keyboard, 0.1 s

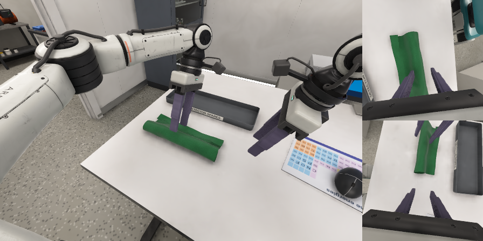R 203 332 281, -25 95 16, 52 0 86, 50. L -7 358 381, -19 92 -33, -48 -38 -79, 56. Base. Camera 437, 0 67 75, 100 0 0

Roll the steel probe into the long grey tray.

-
